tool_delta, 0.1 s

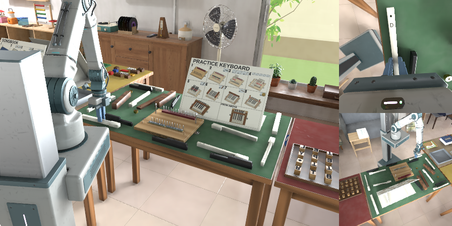R -316 625 1238, 0 100 -1, 43 1 90, 14. Base. Camera 1431, 1 43 90, 100 -2 0

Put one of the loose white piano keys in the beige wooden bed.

R498501466500500502486
